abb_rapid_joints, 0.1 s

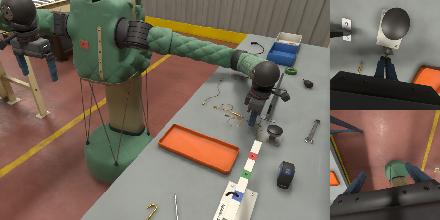R joints 108 18 -84 104 -71 97 -92, 629 126 246, 0 0 -100, 0 -100 0, 110. L joints -56 64 76 108 81 -110 72, 373 848 48, 0 0 -100, 98 -18 0, 6. Torso joints 519. Camera 1188 760 638, -77 -26 -59, -33 94 2
T_ROB_R: MoveAbsJ [107.8,17.8,-83.6,103.7,-70.8,97.0,-91.9], vmax, fine, tool0;
T_ROB_R: g_MoveTo 110.0;
T_ROB_L: MoveAbsJ [-56.1,63.9,75.8,108.4,80.7,-109.8,72.3], vmax, fine, tool0;
T_ROB_L: g_MoveTo 6.5;
Set_torso [519.0];

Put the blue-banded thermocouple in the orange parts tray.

T_ROB_R: MoveAbsJ [107.8,17.7,-83.6,103.6,-70.8,97.0,-91.9], vmax, fine, tool0;
T_ROB_L: MoveAbsJ [-55.7,63.2,75.6,110.8,81.3,-110.4,74.1], vmax, fine, tool0;
T_ROB_L: g_MoveTo 0.0;
